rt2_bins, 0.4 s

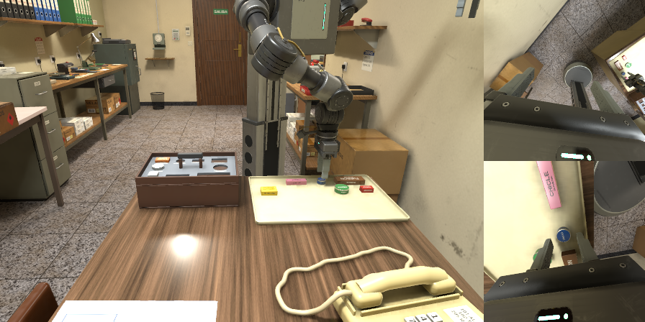R 424 -205 49, 0 0 -100, -82 57 0, 46. L 539 377 567, 0 0 -100, 0 -100 0, 110. Base. Camera 1045 -1031 489, -74 56 -37, 60 80 0

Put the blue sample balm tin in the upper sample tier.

0 128 128 113 128 128 128 148 128 128 128 128 128 128 0 128 128 128
